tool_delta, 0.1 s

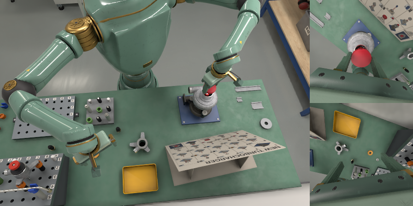R -191 729 136, 0 100 0, -82 0 -58, 110. L 253 763 431, -1 100 0, -81 0 -59, 55. Base. Camera 1014, 1 91 42, 100 -1 0

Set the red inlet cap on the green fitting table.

R500500500 L472515482500500500488 B500500500
